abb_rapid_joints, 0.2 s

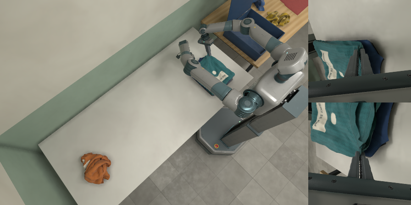R joints 77 21 -102 59 109 -96 -54, 596 -190 880, -56 0 -83, 83 1 -56, 3. L joints 83 3 -120 49 128 -88 128, 596 47 880, -55 0 -83, 83 0 -55, 8. Torso joints 802. Base. Camera 158 892 2425, 26 -23 -94, -67 -74 -1
T_ROB_R: MoveAbsJ [77.1,20.9,-102.2,58.7,108.6,-96.3,-53.7], vmax, fine, tool0;
T_ROB_R: g_MoveTo 3.5;
T_ROB_L: MoveAbsJ [82.8,3.4,-119.9,49.2,127.8,-87.9,128.1], vmax, fine, tool0;
T_ROB_L: g_MoveTo 7.8;
Set_torso [801.7];
Set_base [0.0,0.0,0.0];

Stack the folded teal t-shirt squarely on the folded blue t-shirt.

T_ROB_R: MoveAbsJ [76.9,21.5,-102.2,60.2,106.4,-93.1,-52.9], vmax, fine, tool0;
T_ROB_R: g_MoveTo 0.0;
T_ROB_L: MoveAbsJ [82.9,3.9,-120.1,50.6,126.0,-84.5,128.7], vmax, fine, tool0;
T_ROB_L: g_MoveTo 4.4;
Set_base [0.1,0.2,0.0];
